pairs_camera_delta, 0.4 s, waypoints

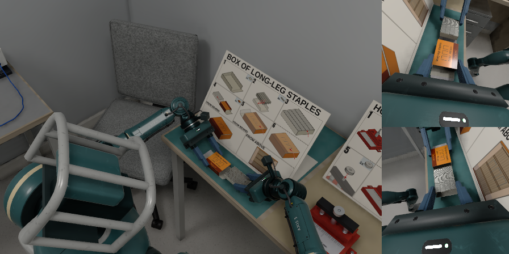R 170 176 1265, -52 -1 85, 75 -48 45, 49. L 74 105 1347, 55 84 -2, -75 48 -45, 55. Base. Camera 1076, 0 -68 -73

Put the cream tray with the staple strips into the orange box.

R: position x=-10 y=+1 z=+14 grip=-9 | L: position x=+0 y=+0 z=+0 rotation rx=+0.0 ry=-0.3 rz=+0.3 grip=-6 | base forward=+0 left=+0 turn_left=+0.0
